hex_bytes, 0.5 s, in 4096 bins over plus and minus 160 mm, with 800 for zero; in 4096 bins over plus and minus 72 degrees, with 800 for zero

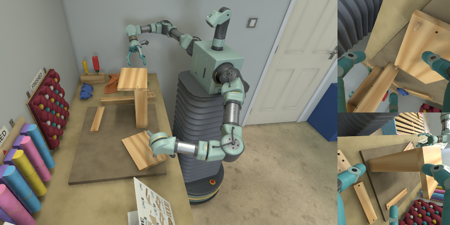R -174 584 1274, 28 62 -73, -60 -48 -64, 108, tips 0 -62 147, 53 31 147, -53 31 147. L -12 764 704, -5 71 70, -18 68 -71, 107, tips 0 62 146, 54 -31 147, -53 -31 147. Base. Camera 900, 4 63 78, 100 -6 0

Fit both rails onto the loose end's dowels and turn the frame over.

6AB78B9F26DA9069AF3DC8008008008008008008008008005F268192997B82F4AB3DB800800800800800800800800800800800800
